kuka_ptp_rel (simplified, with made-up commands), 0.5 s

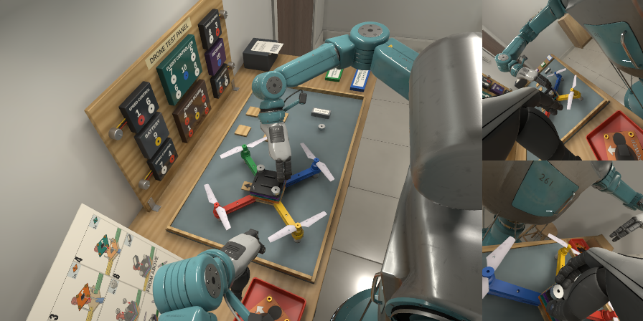R joints 109 42 -95 100 127 -72 -70, 464 -120 102, 0 0 -100, -51 86 0, 30, tips 15 24 124, 24 69 125, 7 69 125. L joints 131 71 -101 128 123 -63 -32, 395 194 182, 0 0 -100, -8 100 0, 96, tips 15 12 123, 21 -104 125, 4 -106 125. Torso joints 169. Base. Camera 234 378 778, 38 -54 -75, -88 -47 -11

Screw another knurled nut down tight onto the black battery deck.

R: PTP_REL {A1 1.52, A2 -20.46, A3 -3.04, A4 -15.71, A5 -2.33, A6 -32.39, A7 -51.06}
R: GRIP(18.7)
R: SET_thumb({thumb_x 0.2, thumb_y 6.2, thumb_z 0.0})
R: SET_index({index_x 0.0, index_y -6.1, index_z 0.0})
R: SET_middle({middle_x 0.0, middle_y -7.0, middle_z 0.1})
L: PTP_REL {A1 0.06, A2 0.02, A3 0.03, A4 0.06, A5 0.01, A6 -0.02, A7 0.07}
